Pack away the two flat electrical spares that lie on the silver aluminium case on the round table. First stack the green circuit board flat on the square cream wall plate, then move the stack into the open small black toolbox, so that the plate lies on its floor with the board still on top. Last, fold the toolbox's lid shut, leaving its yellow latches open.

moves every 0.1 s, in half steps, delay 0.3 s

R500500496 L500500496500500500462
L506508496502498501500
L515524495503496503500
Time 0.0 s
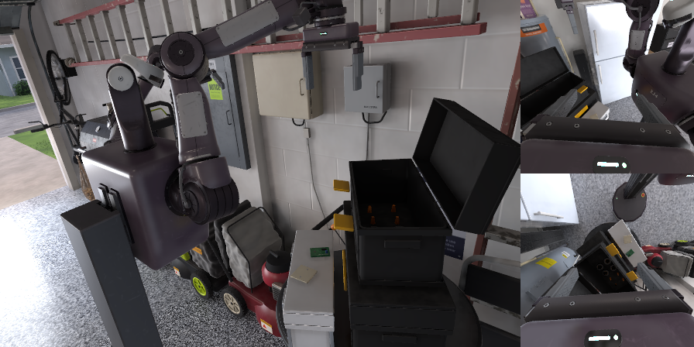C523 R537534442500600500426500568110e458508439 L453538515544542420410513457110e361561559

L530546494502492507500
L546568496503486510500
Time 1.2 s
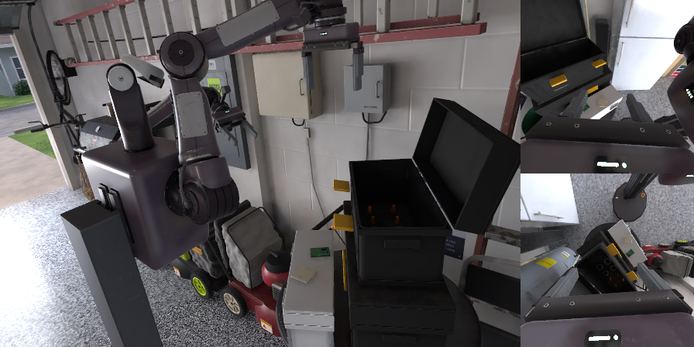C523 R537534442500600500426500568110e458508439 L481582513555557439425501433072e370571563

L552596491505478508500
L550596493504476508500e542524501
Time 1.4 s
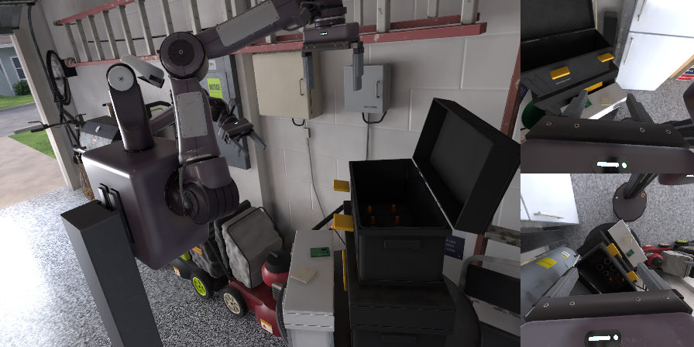C523 R537534442500600500426500568110e458508439 L487593513558559444431498427072e374574563

L548596492504476508500
L547596494504476508500
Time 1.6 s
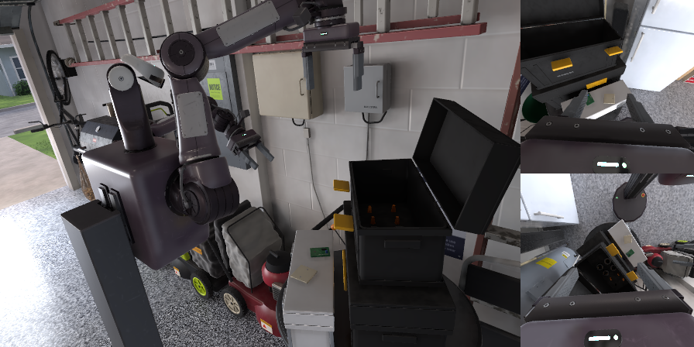C523 R537534442500600500426500568110e458508439 L493604512560562450437497422072e379577564

L547598494504476508500
L547598494504476508500
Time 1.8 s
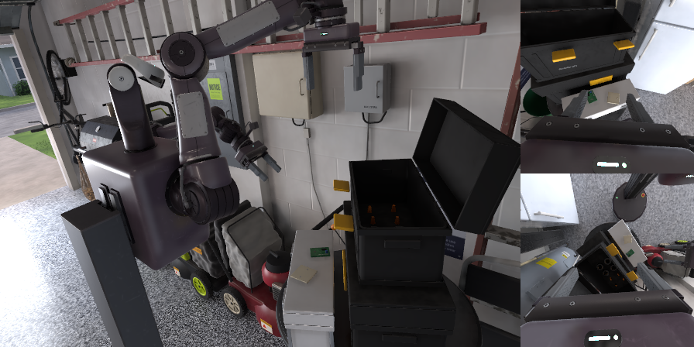C523 R537534442500600500426500568110e458508439 L498614511562565456445496417072e383580564

L548598492504476508500
L545598493506474507500
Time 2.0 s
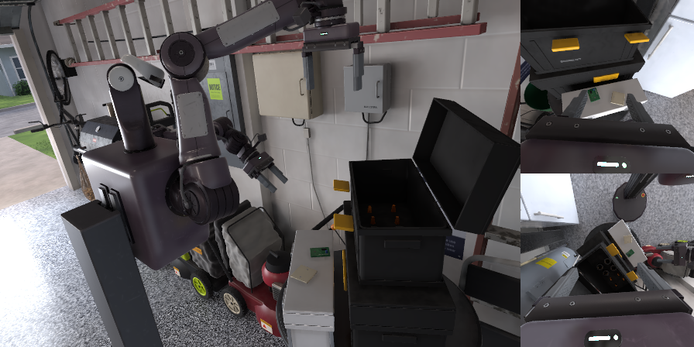C523 R537534442500600500426500568110e458508439 L504625511563567462452496412072e389583563

L543600492506474507500
L543600492504474506500
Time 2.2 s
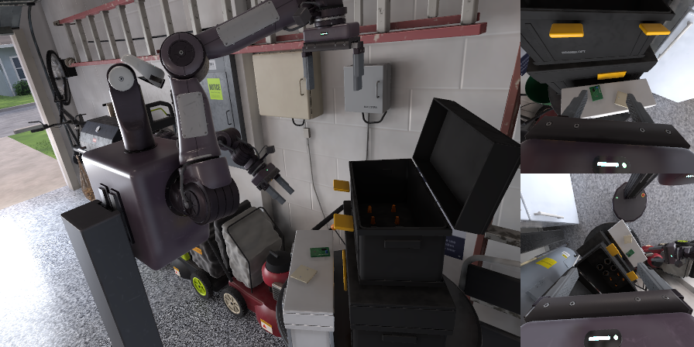C523 R537534442500600500426500568110e458508439 L509636510564570469460495408072e394587562

L540596496504474506500
R496498499 L536590496506474507500
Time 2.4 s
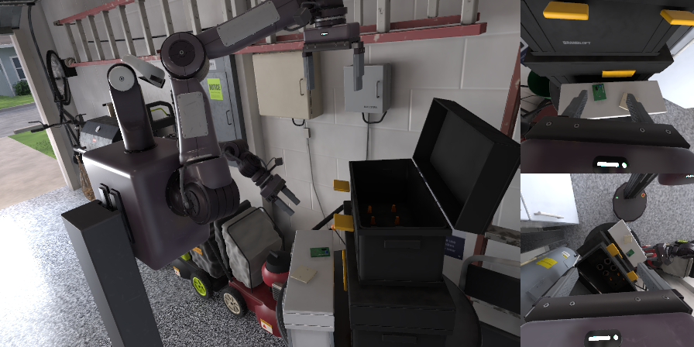C523 R537534442500600500426500568110e458508439 L514648509565572476469496405072e401592560

L529572498505478504500
L519548501504486501500
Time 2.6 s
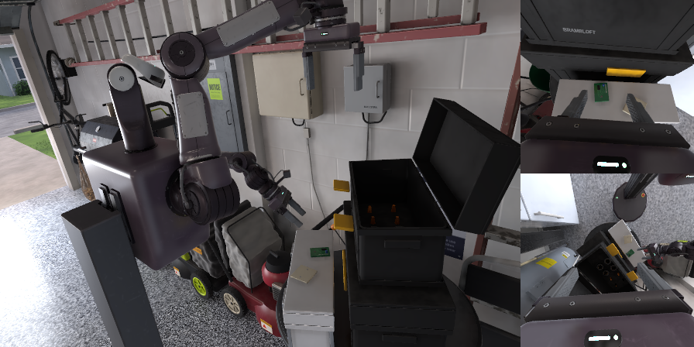C523 R537534442500600500426500568110e458508439 L519659508565574484479497402072e407597556

L508526501502492501500
hold
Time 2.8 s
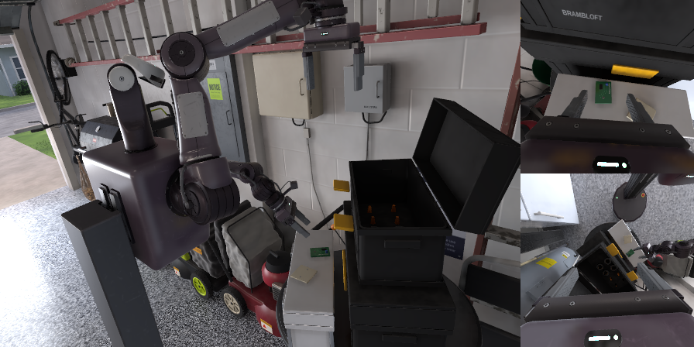C523 R537534442500600500426500568110e458508439 L523669508564576491488499401072e412602553

hold
hold
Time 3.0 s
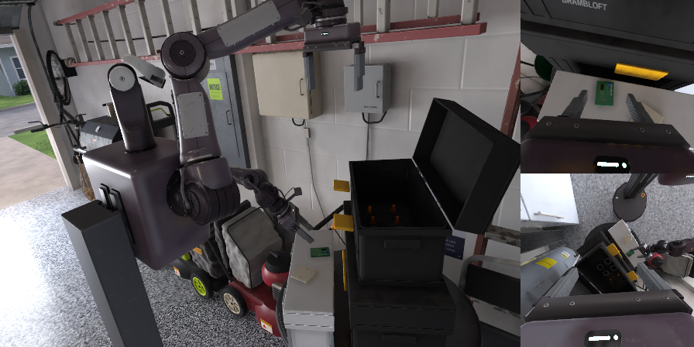C523 R538534442500600500426500568110e458508439 L525673508564577495492500400072e415605550

hold
hold
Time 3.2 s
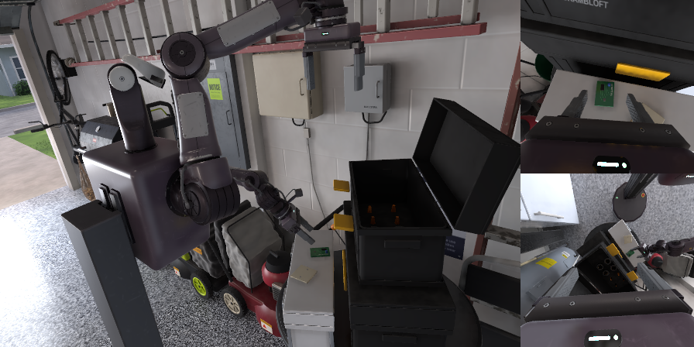C523 R537534442500600500426500568110e458508439 L525674508564577496493500400072e416605549

hold
L496498499
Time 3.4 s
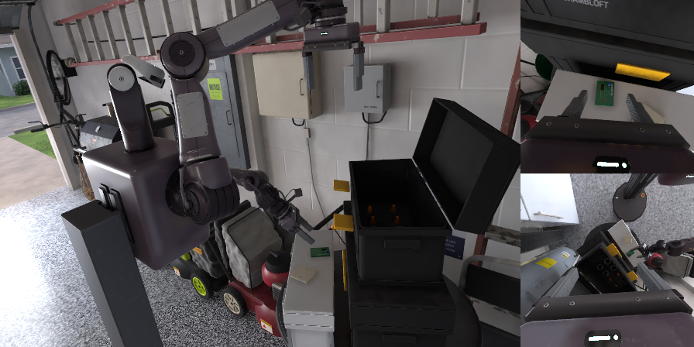C523 R537534442500600500426500568110e458508439 L525674508564577495493500400072e416605549

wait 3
L504510500
L511526500
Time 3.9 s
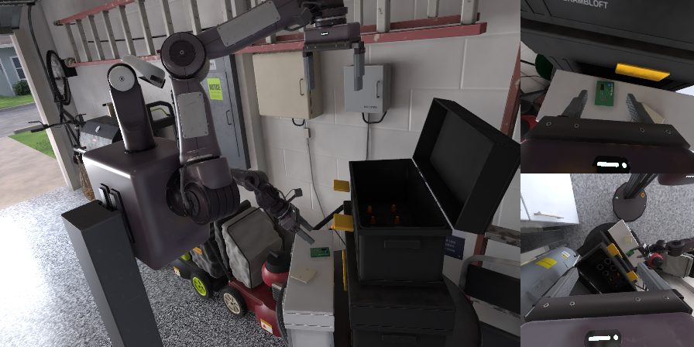C523 R537534442500600500426500568110e458508439 L525673508564577495493500400072e416605549

L517542500
L523550500
L523548500
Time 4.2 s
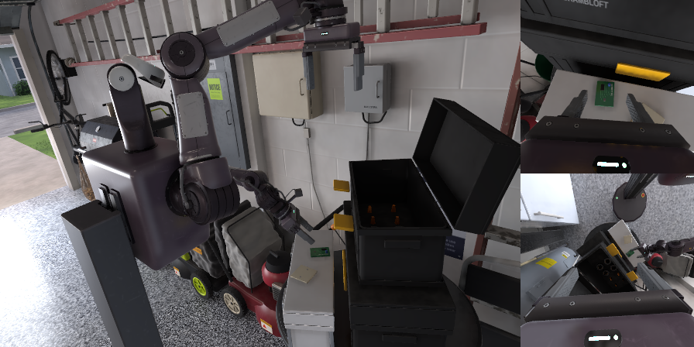C523 R537534442500600500426500568110e458508439 L526674508564577496493500400072e416606549

L515544499
L511532500
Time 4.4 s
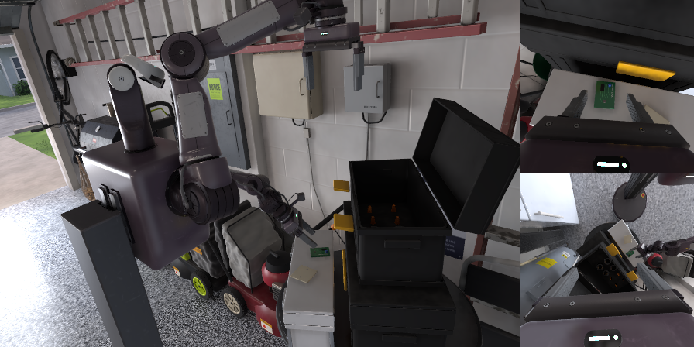C523 R537534442500600500426500568110e458508439 L528679508564577495493500400072e418607547

L505522498
L500510500
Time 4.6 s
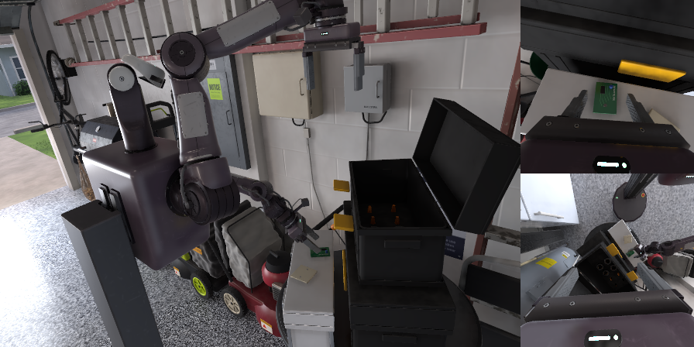C523 R538534442500600500426500568110e458508439 L531685508564577495493500400072e420610544

hold
hold
